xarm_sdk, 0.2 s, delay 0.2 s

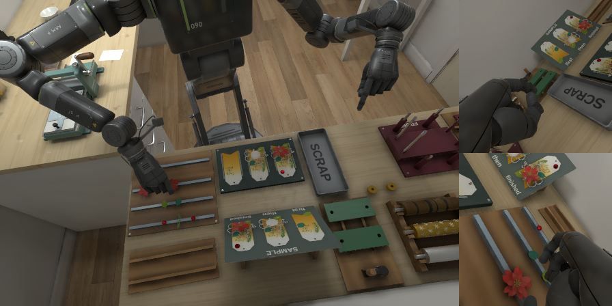R 418 -279 45, 4 2 -100, 93 35 4, 31, tips 15 15 107, 16 78 107, 6 44 74, -10 40 66, -21 39 59. L 391 383 163, 23 -16 -96, -80 54 -28, 0, tips 33 -78 94, 29 -110 122, 6 -40 64, -10 -38 59, -22 -38 55. Base. Camera 786 -104 747, -50 6 -86, 28 96 -9
right.set_servo_cartesian([418.4, -278.7, 44.6, 177.4, 0.0, 110.7])
right.set_gripper_position(273)
right.move_thumb(15.4, 15.2, 107.1)
right.move_index(15.9, 78.5, 107.1)
right.move_middle(6.4, 43.7, 74.2)
right.move_ring(-10.1, 40.5, 66.2)
right.move_little(-21.2, 39.4, 59.5)
left.set_servo_cartesian([390.9, 382.8, 163.0, -164.0, -0.1, -124.1])
left.set_gripper_position(0)
left.move_thumb(32.9, -77.6, 94.1)
left.move_index(29.0, -109.8, 121.5)
left.move_middle(5.7, -39.9, 64.1)
left.move_ring(-9.8, -38.1, 58.9)
left.move_little(-21.9, -37.6, 54.8)
base.move(0.0, 0.0, 0.0)

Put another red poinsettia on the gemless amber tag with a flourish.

right.set_servo_cartesian([418.9, -289.7, 35.0, 177.3, 0.0, 112.1])
right.set_gripper_position(277)
right.move_thumb(15.4, 15.1, 107.1)
right.move_index(15.8, 78.3, 107.0)
right.move_middle(6.4, 43.7, 74.3)
right.move_ring(-10.1, 40.5, 66.4)
right.move_little(-21.4, 39.6, 59.1)
left.set_servo_cartesian([390.9, 382.8, 162.9, -164.0, -0.2, -124.1])
left.move_index(29.2, -109.4, 121.2)
left.move_middle(5.8, -39.9, 64.4)
left.move_little(-21.7, -37.7, 54.9)
base.move(0.1, 0.0, 0.0)
